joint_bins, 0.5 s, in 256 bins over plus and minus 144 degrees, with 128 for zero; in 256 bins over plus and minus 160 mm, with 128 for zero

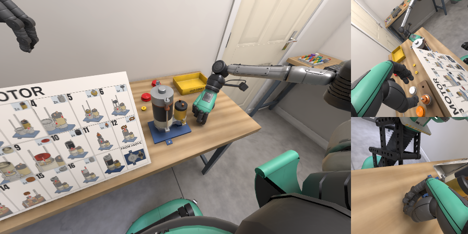R joints 113 70 -121 97 130 -82 -108, 399 -302 16, 0 0 -100, -57 82 0, 1, tips 15 38 124, 25 55 126, 6 53 125, -10 41 61, -21 40 55. L joints 104 43 -57 79 116 -101 -41, 495 163 327, 1 1 -100, -1 100 0, 36, tips 15 -21 124, 24 -73 125, 6 -72 125, -10 -40 66, -22 -39 59. Torso joints 231. Base. Camera 137 -33 419, 60 -30 -75, -39 -92 5

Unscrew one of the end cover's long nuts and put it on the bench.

128 128 128 128 128 127 128 15 128 124 129 129 132 129 128 131 128 128 129 127 127 128 128 128 128 128 128 128 128 128 98 128 128 128 128 128 128 128 128 128 128 128 128 128 128 128 128 128 128 128
